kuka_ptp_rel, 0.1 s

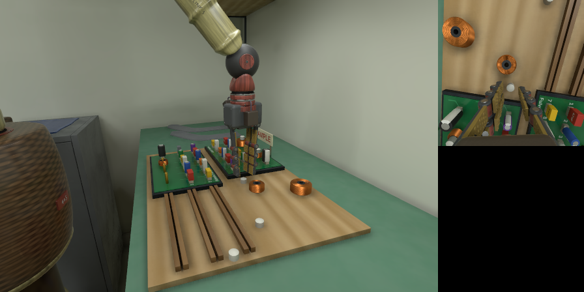R joints 1 36 28 77 0 39 71, 681 -14 59, 0 0 -100, -95 -31 0, 30. Torso joints 263. Camera 511 -603 325, 16 94 -31, 98 -18 -4

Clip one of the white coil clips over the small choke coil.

PTP_REL {A1 -0.05, A2 0.49, A3 0.16, A4 -0.23, A5 0.00, A6 -0.42, A7 0.05}
